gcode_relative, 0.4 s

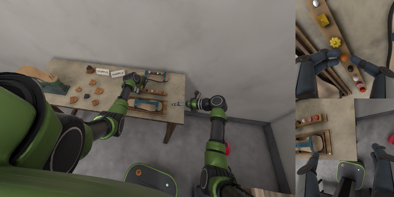R 572 -45 114, 23 31 -92, 20 -94 -26, 126, tips 0 -75 146, 12 74 147, -12 74 147. L 658 288 20, 8 -3 -100, 95 -31 9, 24, tips 0 21 130, 12 -19 130, -12 -20 130. Camera 97 25 922, 48 18 -86, 36 -93 0

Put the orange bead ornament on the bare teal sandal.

T2 G91 G1 X0.0 Y0.0 Z0.0 A0.0 B0.0 C0.0 S10.7
T2 M100 (thumb) 0.0 -7.7 0.0
T2 M100 (index) 0.0 6.2 0.9
T2 M100 (middle) 0.0 6.4 0.8
